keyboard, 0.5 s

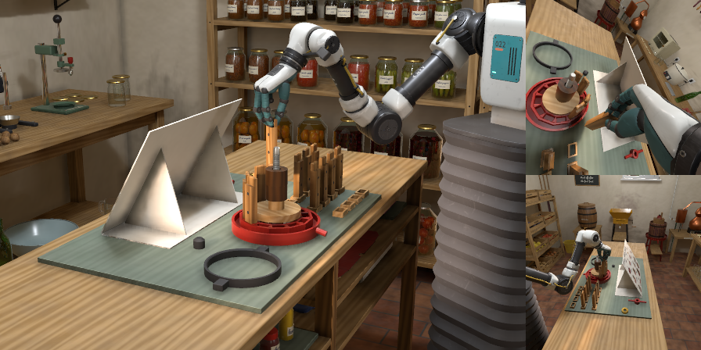R 24 389 1746, -2 100 -2, -87 -3 -50, 5, tips 15 36 124, 24 56 126, 6 56 125, -10 42 56, -22 42 51. Base. Camera 639, 0 29 96, 100 0 0

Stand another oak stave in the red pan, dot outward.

> a55 f34 s34 e28 x5
